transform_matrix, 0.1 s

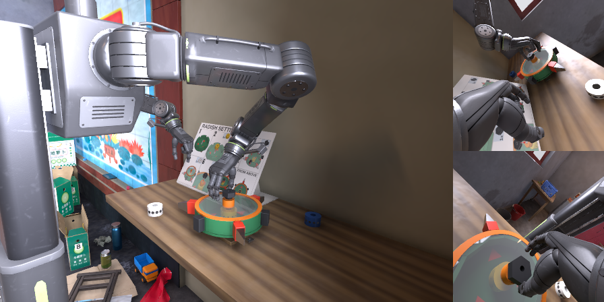R 341 -183 117, 0 1 -100, -100 0 0, 52, tips 2 7 103, 20 71 105, 5 72 105, -8 33 55, -18 32 50. L 401 97 161, 0 -1 -100, -16 99 -1, 33, tips 13 -8 104, 13 -70 105, 5 -36 62, -8 -34 55, -18 -33 50. Base. Camera -193 -699 407, 71 67 -21, 69 -72 2
right matrix: -0.004 -1.000 -0.005 0.341 -1.000 0.004 0.008 -0.183 -0.008 0.005 -1.000 0.117; gripper: 0.052; thumb: 0.002 0.007 0.103; index: 0.020 0.071 0.105; middle: 0.005 0.072 0.105; ring: -0.008 0.033 0.055; little: -0.018 0.032 0.050
left matrix: -0.986 -0.165 -0.003 0.401 -0.164 0.986 -0.006 0.097 0.004 -0.006 -1.000 0.161; gripper: 0.033; thumb: 0.013 -0.008 0.104; index: 0.013 -0.070 0.105; middle: 0.005 -0.036 0.062; ring: -0.008 -0.034 0.055; little: -0.018 -0.033 0.050
base: 0.000 0.000 0.000

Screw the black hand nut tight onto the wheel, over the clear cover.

right matrix: 0.144 -0.990 0.001 0.329 -0.990 -0.144 0.003 -0.213 -0.003 -0.002 -1.000 0.117; gripper: 0.053; thumb: 0.014 0.007 0.104; little: -0.018 0.033 0.050
left matrix: -0.986 -0.165 -0.003 0.401 -0.165 0.986 -0.008 0.098 0.004 -0.007 -1.000 0.161; middle: 0.005 -0.036 0.061; little: -0.018 -0.033 0.049
